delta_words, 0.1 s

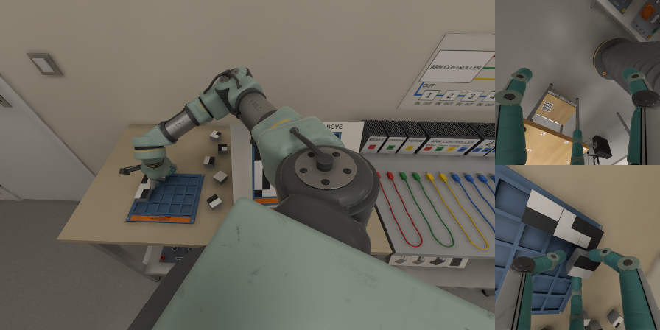R -325 612 460, -26 92 29, 12 -26 96, 42, tips 0 -29 146, 26 13 146, -27 13 146. L -471 263 -257, 0 100 0, 48 0 88, 142, tips 0 82 147, 71 -41 147, -71 -41 147. Base. Head -62 50. Camera 670, 0 77 64, 100 0 0

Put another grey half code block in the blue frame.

R left 1 down 9 tipaway 0 close 15i495499499m504499499 L right 0 B500500500
